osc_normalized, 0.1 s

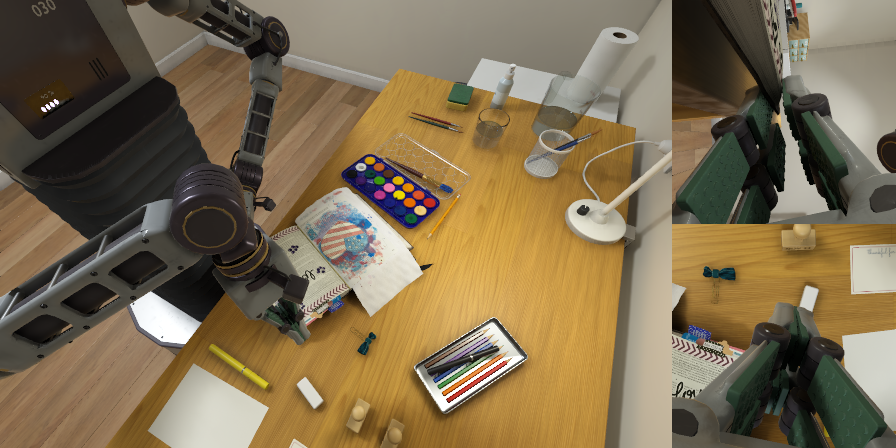R 653 -143 202, 33 -8 -94, -33 -94 -3, 0. L 394 -34 41, 52 -85 0, 16 9 98, 11. Camera 806 -238 690, -31 48 -82, 87 49 -5

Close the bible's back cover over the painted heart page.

[0.000, 0.000, 0.000, 0.000, 0.000, 0.000, 1.00, 0.056, -0.022, 0.053, -0.077, 0.038, 0.065, 1.00]
